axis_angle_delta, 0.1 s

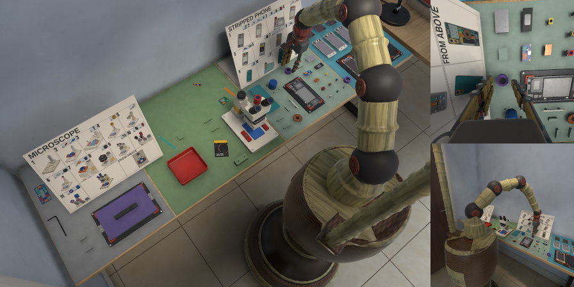R 558 -425 853, 0 0 -100, -98 19 0, 46. Base. Camera 119 619 2092, 29 -35 -89, -73 -68 3

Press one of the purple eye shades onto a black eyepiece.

position: 0.0 0.0 -0.8
base: 0.0 0.0 0.0
